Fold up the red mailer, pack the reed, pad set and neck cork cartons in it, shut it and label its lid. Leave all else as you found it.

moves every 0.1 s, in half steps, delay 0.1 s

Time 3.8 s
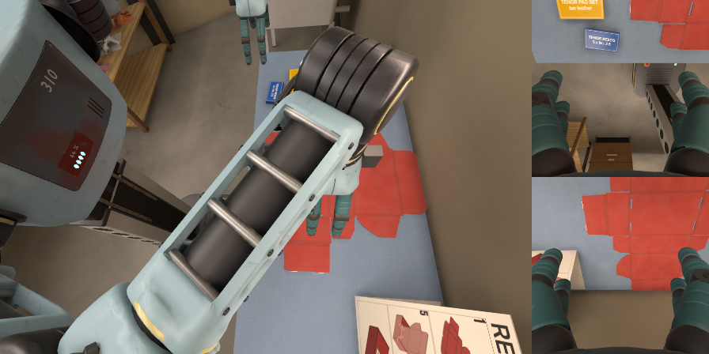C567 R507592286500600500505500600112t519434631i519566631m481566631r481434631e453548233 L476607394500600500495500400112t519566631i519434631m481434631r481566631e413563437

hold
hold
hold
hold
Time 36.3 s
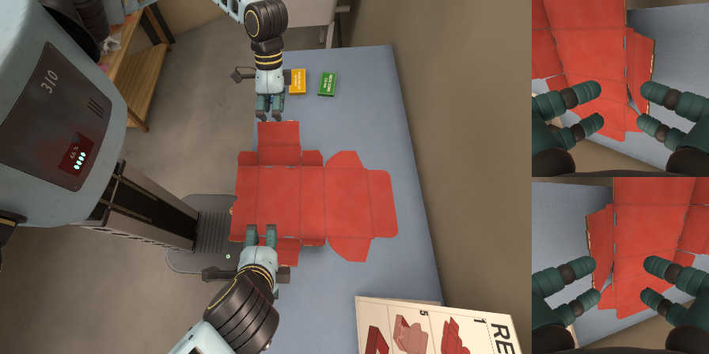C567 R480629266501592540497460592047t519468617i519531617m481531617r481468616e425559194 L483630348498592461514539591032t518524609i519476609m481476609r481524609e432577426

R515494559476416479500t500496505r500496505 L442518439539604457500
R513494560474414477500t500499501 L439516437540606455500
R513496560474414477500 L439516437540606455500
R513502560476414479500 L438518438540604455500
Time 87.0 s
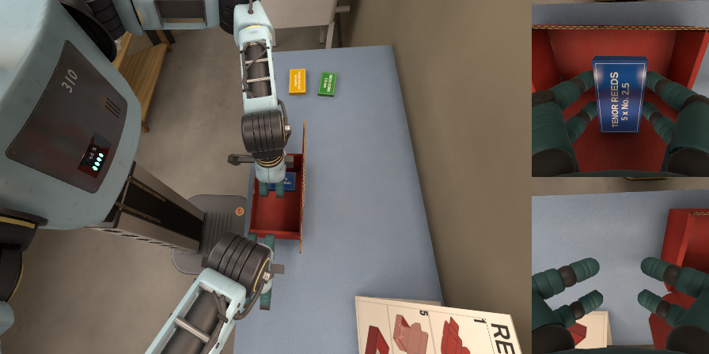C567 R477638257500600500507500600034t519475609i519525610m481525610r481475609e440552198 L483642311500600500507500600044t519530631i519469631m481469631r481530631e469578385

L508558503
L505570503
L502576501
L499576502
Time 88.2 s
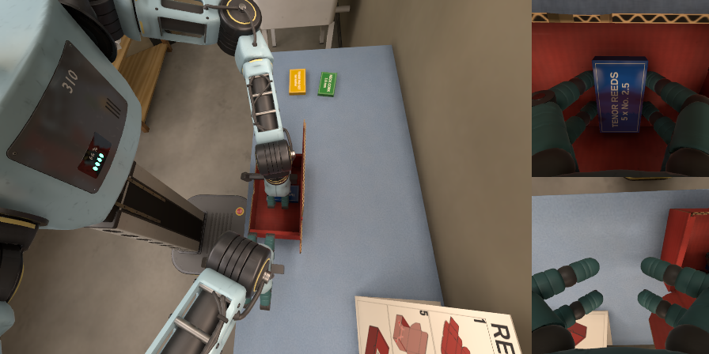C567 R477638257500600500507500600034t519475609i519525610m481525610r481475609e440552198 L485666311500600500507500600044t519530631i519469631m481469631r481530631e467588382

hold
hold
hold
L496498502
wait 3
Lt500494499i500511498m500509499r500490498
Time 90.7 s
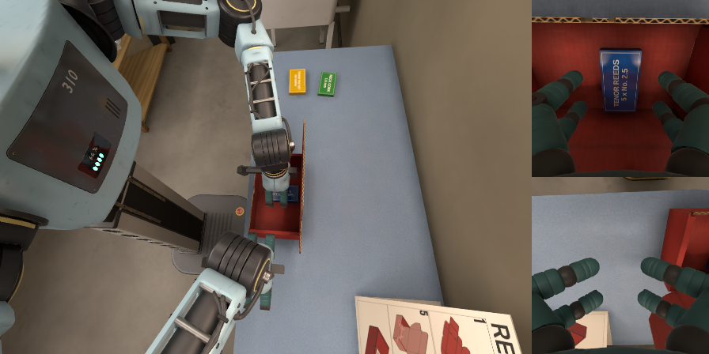C567 R477638257500600500507500600034t519475609i519525610m481525610r481475609e440552198 L485657311500600500507500600075t519545631i519455631m481455631r481545631e468584384

L483408556500476500500e493456560
L473442600500456500500e471466599
L466474634502440501500
L472496658501430503500
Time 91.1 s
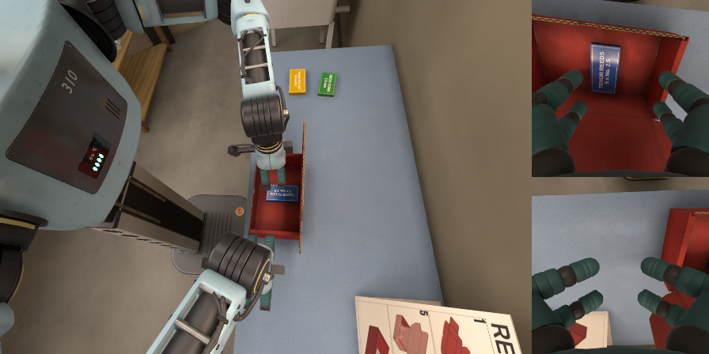C567 R477638257500600500507500600034t519475609i519525610m481525610r481475609e440552198 L483641321501600500493500600075t519545631i519455631m481454631r481545631e467577393

L485506667501424503500
L505508670502422501500
L520510669502422501500
L534510666502422501500
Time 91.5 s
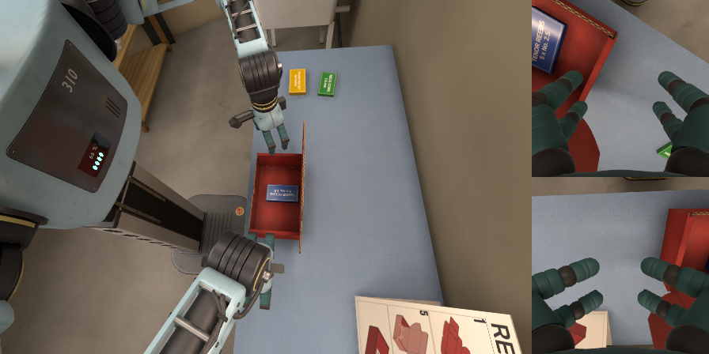C567 R477637258500600500507500600034t519475609i519525610m481525610r481475609e440552198 L481641344500600499458501591075t519545631i519455631m481454631r481545631e454575415

L542510665502422501500
L548510664502424501500
L551510663503424499500e437480539
L554510663501426498500e452478528
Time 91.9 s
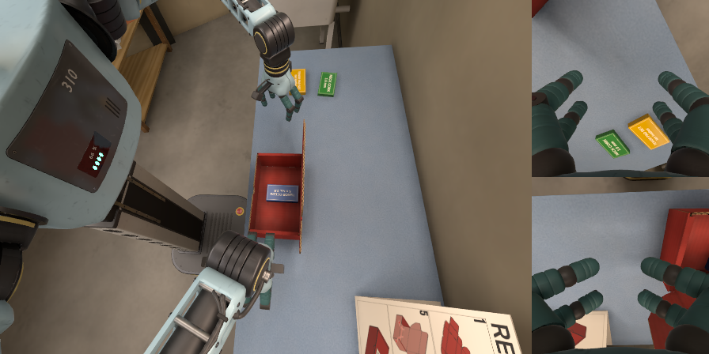C567 R477637258500600500507500600034t519475609i519525610m481525610r481475609e440552198 L489643374499600499420500560075t519545631i519455631m481454631r481545631e439572428

L555508661501426498500
L557508660501426498500
L554508651503430499500
L539506609503448499500
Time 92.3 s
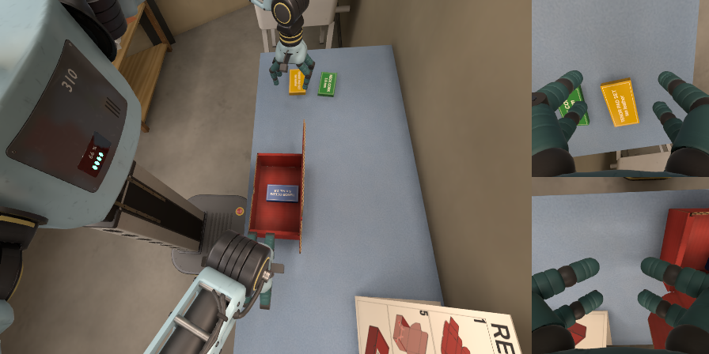C567 R477637258500600500507500600034t519475609i519525610m481525610r481475609e440552198 L498644400500600499403500522075t519545631i519455631m481454631r481545631e432569432

hold
hold
hold
hold
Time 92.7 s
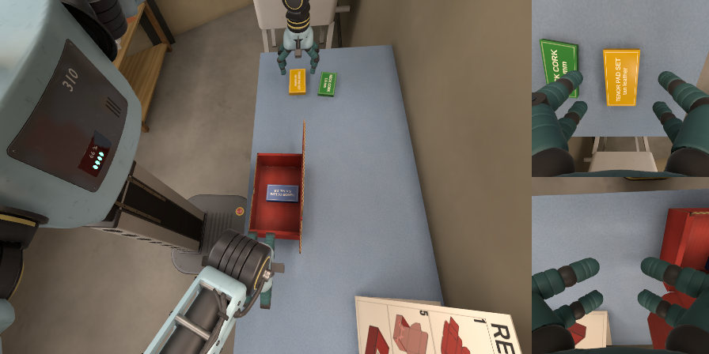C567 R477637258500600500507500600034t519475609i519525610m481525610r481475609e440552198 L502645410500600500400500505075t519545631i519455631m481454631r481545631e431569432

L498498499
L500514507t500498500i500503500m500504500r500497500
L499542519t500494500i500509500m500510500r500491500
L497568529t500498500i500502500m500504500r500497500
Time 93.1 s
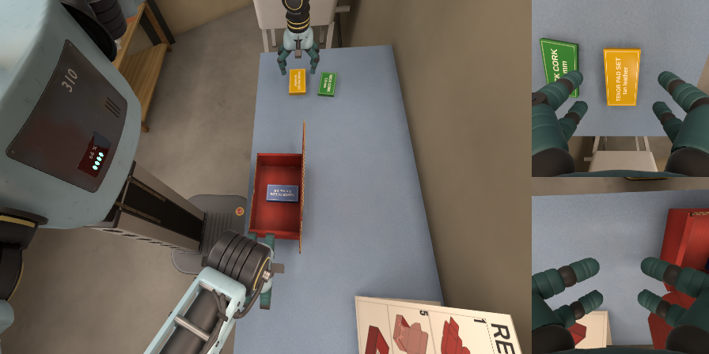C567 R477637258500600500507500600034t519475609i519525610m481525610r481475609e440552198 L502646411500600500400500505073t519545631i519456631m481456631r481544631e431570432

L497580532t500501500i500498500m500498500r500502500
L498576528
L498562521
L498552511
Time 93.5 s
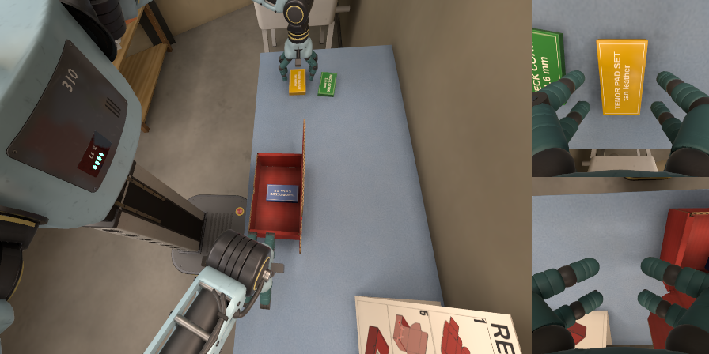C567 R477637258500600500507500600034t519475609i519525610m481525610r481475609e440552198 L502659416499600500400499505072t519544631i519456631m481457631r481544631e433573431

L498544503
L497534501
L497522498
hold
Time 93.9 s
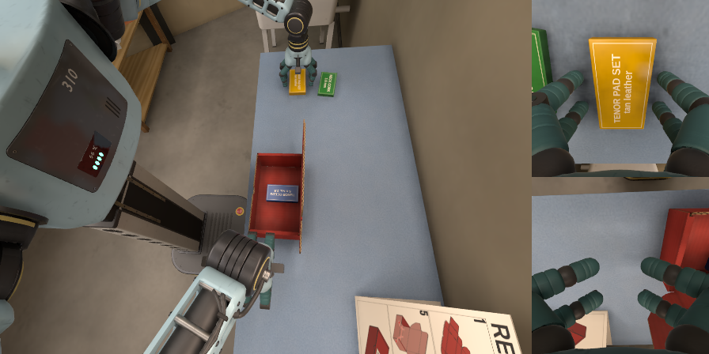C567 R477637258500600500507500600034t519475609i519525610m481525610r481475609e440552198 L502665417499600500400499505073t519544631i519455631m481456631r481545631e435576429

hold
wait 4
L499496497
hold
hold
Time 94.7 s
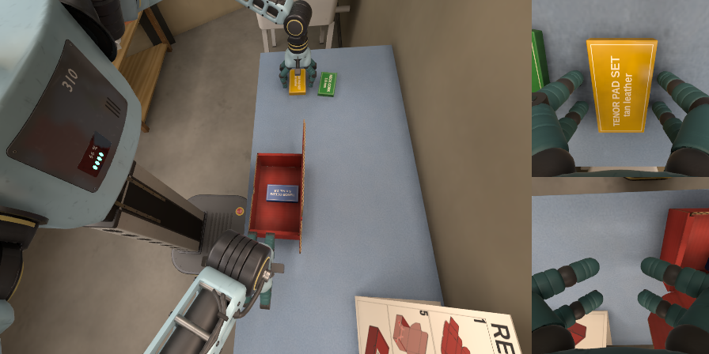C567 R477637258500600500507500600034t519475609i519525610m481525610r481475609e440552198 L502667417500600500400500505073t519544631i519455631m481456631r481545631e435576429

hold
Lt500495500i500504500m500505500r500496500
hold
Lm500505500r500496500
Lt500495500i500504500m500505500r500496500
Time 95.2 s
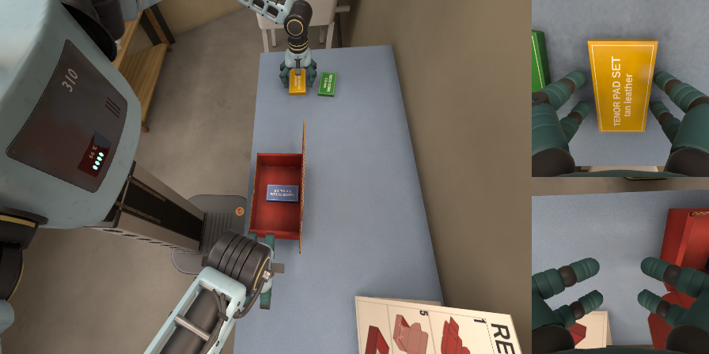C567 R477637258500600500507500600034t519475609i519525610m481525610r481475609e440552198 L502666417500600500400500505068t519541631i519457631m481458631r481543631e435576429

Lt500495500i500504500m500505500r500496500
Lt500495500i500504500m500505500r500495500
Lt500495500i500504500m500505500r500495500
Lt500495500i500505500m500505500r500495500
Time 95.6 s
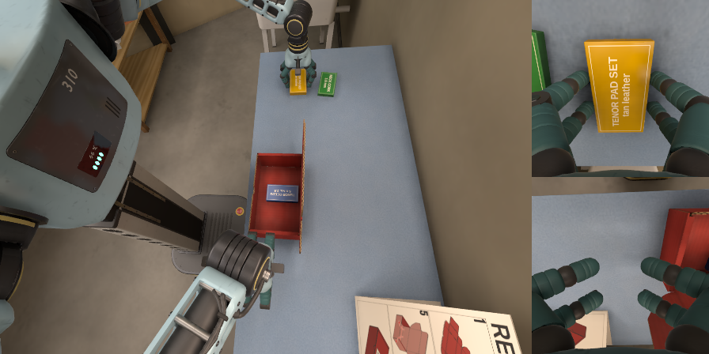C567 R477637258500600500507500600034t519475609i519525610m481525610r481475609e440552198 L502666417500600500400500505059t519536631i519461631m481463631r481539631e435576429

Lt500500499m500501500r500495500
Lt500499500i500502500m500502500r500498500
Lt500495499i500507499m500508499r500493499
Lt500491499i500512498m500513498r500488498
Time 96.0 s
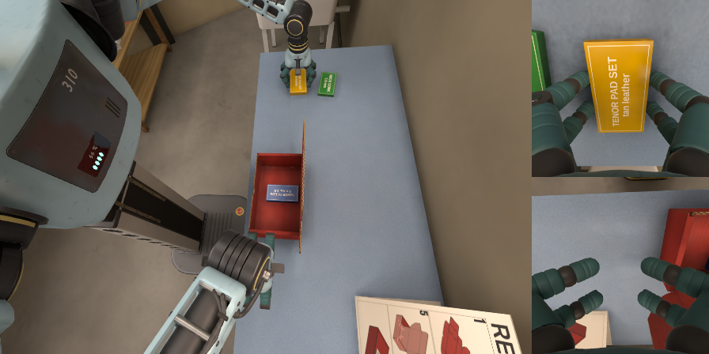C567 R477637258500600500507500600034t519475609i519525610m481525610r481475609e440552198 L502666417500600500400500505056t519535631i519463632m481464631r481536631e435576429

Lt500490499i500514498m500515498r500486498
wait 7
L497490498
L497462498
L497426498
L493400493501502498500
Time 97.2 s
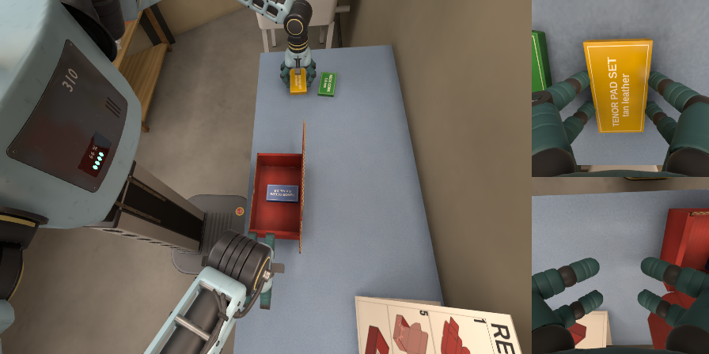C567 R477637258500600500507500600034t519475609i519525610m481525610r481475609e440552198 L502666416500600500400500505053t519533631i519464631m481466631r481534631e435576429

L485394480500508500500
L467410446500522500500
L446432409499538502500
L429458377500554500500
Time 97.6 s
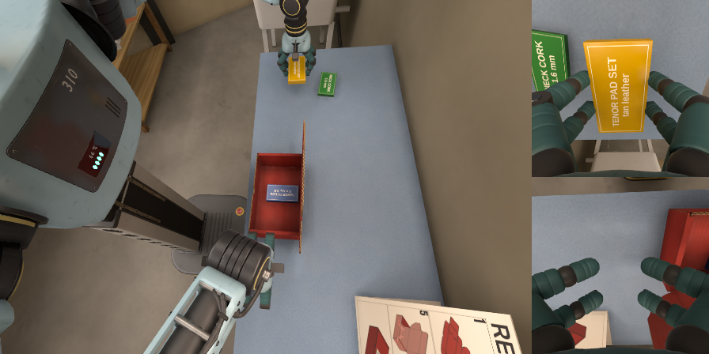C567 R477637258500600500507500600034t519475609i519525610m481525610r481475609e440552198 L501651415501600500400501507053t519533631i519464631m481466631r481534631e429570432

L422478359500562500500e496492502
L430488348499568502500
L441492341499570502500
L458494335499572502500
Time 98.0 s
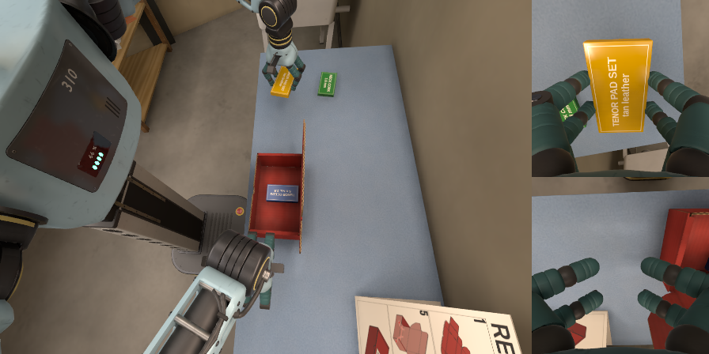C567 R477637258500600500507500600034t519475609i519525610m481525610r481475609e440552198 L489644393501600501408501540053t519533631i519464631m481466631r481534631e427569434

L470496332499572502500
L478496330499572502500e606526434
L485494330499574502500
L490492331500574500500
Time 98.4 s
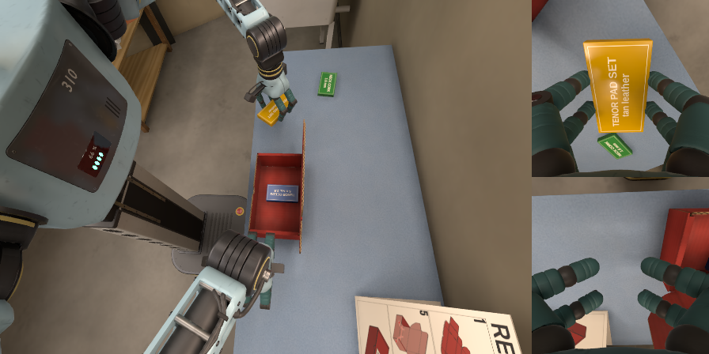C567 R477637258500600500507500600034t519475609i519525610m481525610r481475609e440552198 L484644370501600501428500569053t519533631i519464631m481466631r481534631e440573427

L493492330500574500500
L494492331500572500500
L497492331499572502500e590512368
L500492333497572501500e578506357
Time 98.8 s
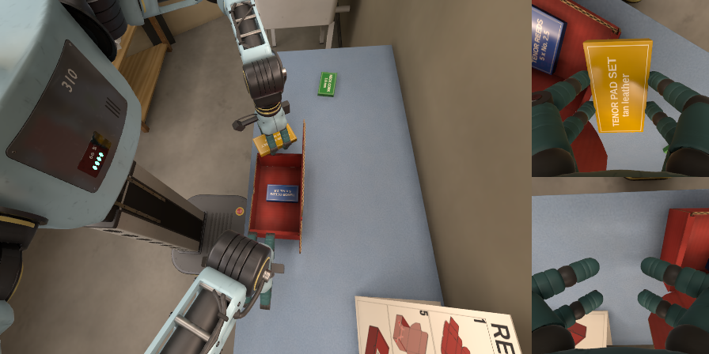C567 R477638258500600500507500600034t519475609i519525610m481525610r481475609e440552198 L483643339500600501466499594052t519533631i519464631m481466631r481534631e458577410

L503492340498568499500
L501494385498550499500
L500496437
L497498479
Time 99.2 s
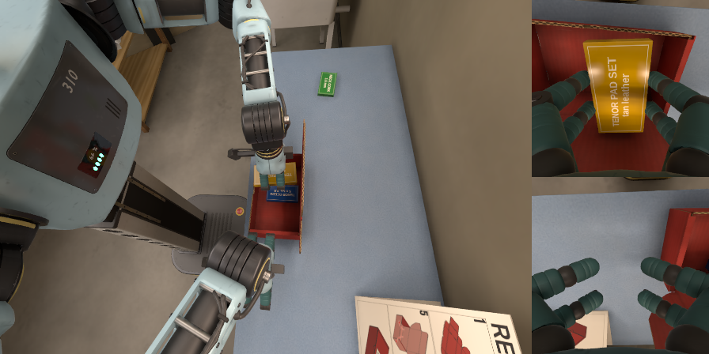C567 R477638257500600500507500600034t519475609i519525610m481525610r481475609e440552198 L483642313500600501503499600052t519533631i519464631m481466631r481534631e469578388

hold
hold
L499500502498500499500
L502508501
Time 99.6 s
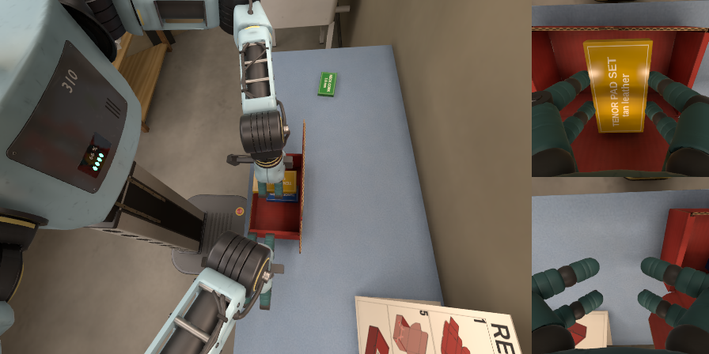C567 R477637258500600500507500600034t519475609i519525610m481525610r481475609e440552198 L483641311500600501508499600052t519533631i519464631m481466631r481534631e469578385

L504522501
L506540502
L506554502
L505564503
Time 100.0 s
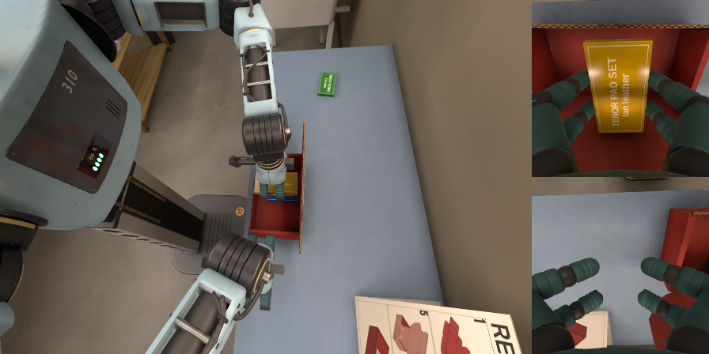C567 R477638257500600500507500600034t519475609i519525610m481525610r481475609e440552198 L484643310500600500508500600052t519533631i519464631m481466631r481534631e469579385

L503568502
L501564503
L499554502
L499540502
